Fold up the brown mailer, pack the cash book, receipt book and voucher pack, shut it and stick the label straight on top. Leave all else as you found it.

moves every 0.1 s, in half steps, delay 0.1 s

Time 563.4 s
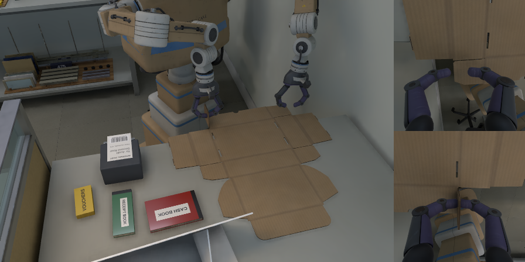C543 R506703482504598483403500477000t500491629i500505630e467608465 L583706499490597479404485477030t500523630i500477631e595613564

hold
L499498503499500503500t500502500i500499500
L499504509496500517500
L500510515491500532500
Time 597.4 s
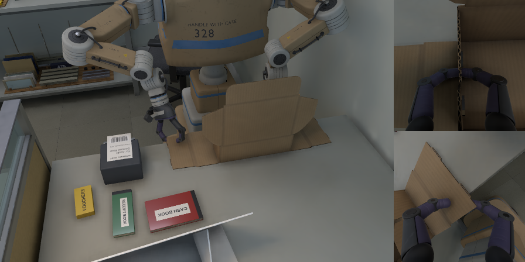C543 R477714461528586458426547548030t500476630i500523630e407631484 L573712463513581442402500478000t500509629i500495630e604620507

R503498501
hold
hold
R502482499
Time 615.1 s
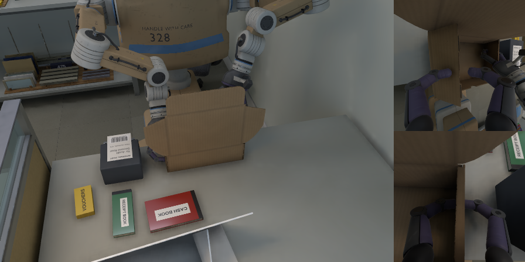C543 R473709434514576436402500479004t500489628i500510629e422623465 L518680457464583457414453481028t500523630i500479629e589608514

L513528499
L533532508i500497502
L548532513498500496500e528518525
L551534514500500496500i500495503e526514526
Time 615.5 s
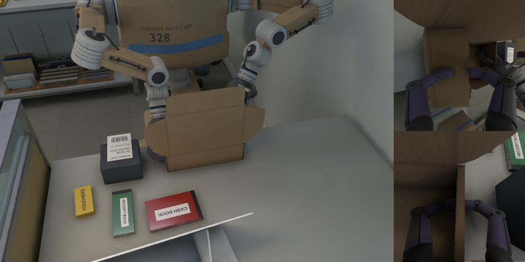C543 R473709434514576436402500479004t500489628i500510629e422623465 L520686456455578456419444483027t500524630i500481628e595616517

L536536509501500497500i500494504
L516534502500500496500i500498501
L502526495501498482500
L498522490502496469500i500501499
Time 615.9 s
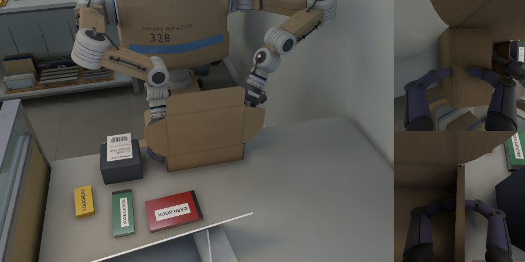C543 R473709434514576436402500479004t500489628i500511629e422623465 L528693458457579456418446483031t500524629i500476632e599619521

L499520483499494460500
L501520480495494457500
L503524475494494453500t500500502
L505530470491494452500
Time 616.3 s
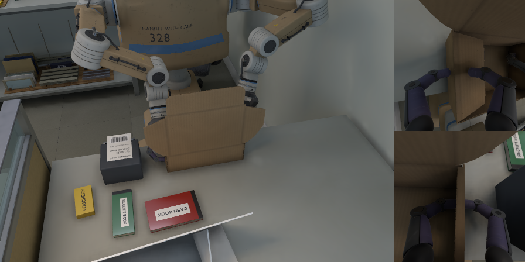C543 R473709434514576436402500479004t500489628i500510629e422623465 L528698455479586454408467480030t500524629i500477631e587615510

L508536467487496453500t500499502
L507538469487498458500
L505524481489498472500
Lt500498500
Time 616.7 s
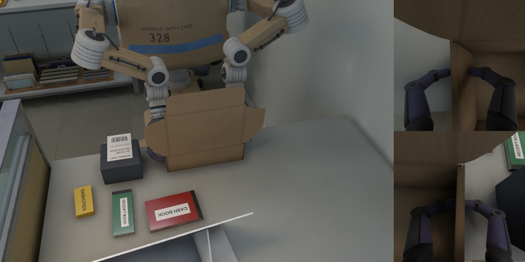C543 R473709434514576436402500479004t500489628i500510629e422623465 L530705448507585447402496480032t500525631i500477631e567616500

Lt500498499
hold
Li500505500
L504500500497500499500t500499499
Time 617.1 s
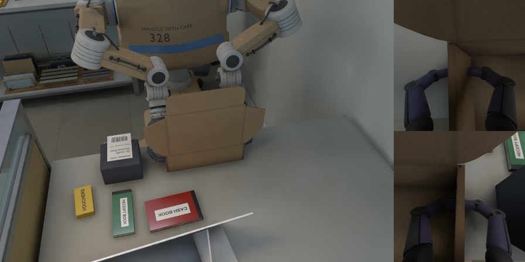C543 R473709434514576436402500479004t500489628i500510629e422623465 L530706447512583445402500479031t500525631i500477631e564617498

L507502501493500499500i500505500
L507502501491500499500t500496498i500504498
L507502501493500499500t500488494i500515492
L507502501492500497500t500481490i500523485
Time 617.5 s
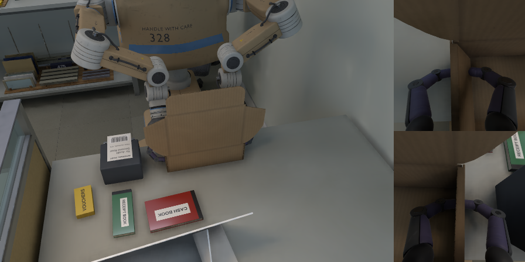C543 R473709434514576436402500479004t500489628i500510629e422623465 L531707447512580442402499479024t500524630i500483630e565618498

L507500501492500497500t500481489i500523484
L507500501492500497500t500479489i500525484
L509498501492500497500
L505496502495500498500t500481490i500524484
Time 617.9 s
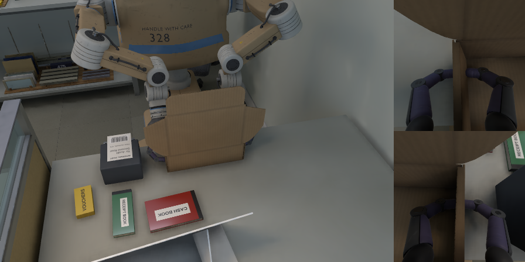C543 R473709434514576436402500479004t500489628i500510629e422623465 L533707446513577437402500479011t500516628i500489628e565619498

Lt500486493i500522486
L498494501
Lt500486493i500521486
Lt500487492
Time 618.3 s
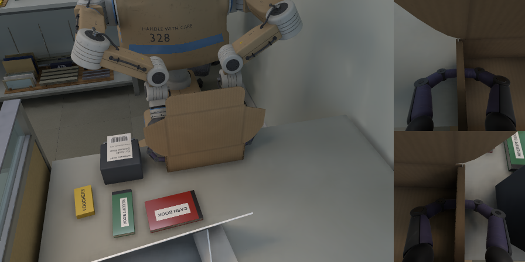C543 R473709434514576436402500479004t500489628i500510629e422623465 L533706447514576436402500479004t500513628i500492629e565619498

Lt500489493i500518487
Lt500492496i500514491
Lt500490494i500517488
Lt500488493i500519486
Lt500486491i500522483
Lt500485490i500524481
L498502501
L498508501t500483489i500526480
L498512501
L498516501
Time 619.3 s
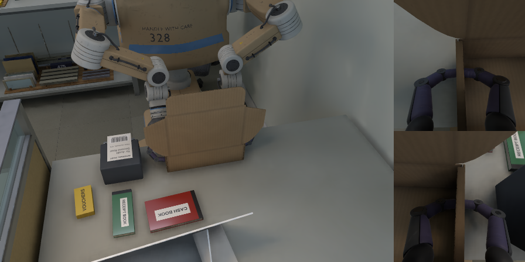C543 R473709434514576436402500479004t500489628i500510629e422623465 L533707446514575436402500479004t500512628i500491629e565619498

L498522501e495512498
L499526503e496512495
L499526503t500482489i500526482
hold
